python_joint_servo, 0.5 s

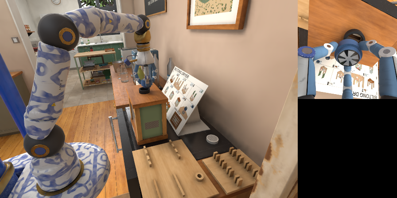R joints -1 17 34 80 -10 84 -46, 464 210 293, 2 2 -100, 15 99 2, 48, tips 0 -29 145, 28 17 146, -29 17 146. Torso joints 537. Base. Camera 302 -471 539, 21 87 -44, 96 -27 -6
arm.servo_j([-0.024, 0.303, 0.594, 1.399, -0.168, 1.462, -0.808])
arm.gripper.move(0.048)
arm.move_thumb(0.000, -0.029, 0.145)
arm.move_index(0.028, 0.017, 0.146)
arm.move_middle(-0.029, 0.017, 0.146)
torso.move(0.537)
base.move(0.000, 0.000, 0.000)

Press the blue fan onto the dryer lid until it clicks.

arm.servo_j([-0.039, 0.287, 0.603, 1.433, -0.164, 1.453, -0.793])
arm.gripper.move(0.033)
arm.move_thumb(0.000, 0.008, 0.123)
arm.move_index(-0.019, -0.011, 0.108)
arm.move_middle(0.018, -0.010, 0.109)
